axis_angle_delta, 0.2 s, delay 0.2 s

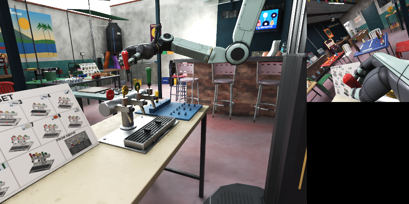R 623 217 1130, 2 91 -42, 100 -3 -3, 18, tips 19 37 148, 31 75 150, 8 74 149, -13 51 67. Base. Camera 261 948 1149, 31 -92 -25, -95 -31 -4

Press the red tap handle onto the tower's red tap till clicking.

position: -0.4 5.3 -3.6; rotation: 1.00 -0.02 -0.02 11.3; gripper: 0.3; thumb: 0.3 2.8 -1.0; index: -0.2 -1.5 -0.5; middle: -0.1 -1.2 -0.5; ring: 0.0 -0.1 0.1
base: 0.0 0.0 0.0
